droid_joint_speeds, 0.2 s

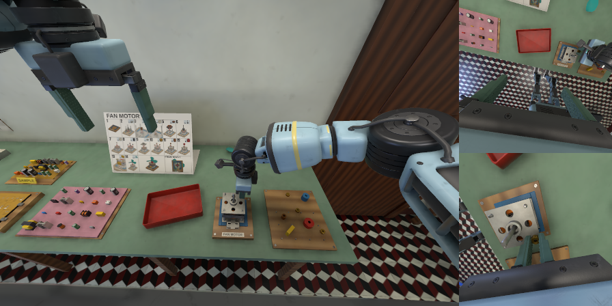R joints 112 12 -116 88 -83 66 166, 473 -34 110, 0 -1 -100, 100 -4 0, 15. L joints 130 44 -74 108 118 -114 72, 377 212 463, 0 0 -100, 0 -100 0, 110. Torso joints 480. Base. Head 2 42. Camera 144 3 608, 74 3 -67, 3 -100 0

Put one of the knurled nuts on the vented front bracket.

[0.00, 0.00, 0.00, 0.00, -0.01, 0.00, 0.04, 0.73, 0.00, 0.00, 0.00, 0.00, 0.00, 0.00, 0.00, 0.00, 0.000, 0.000, 0.000, 0.00, 0.00, 0.00]
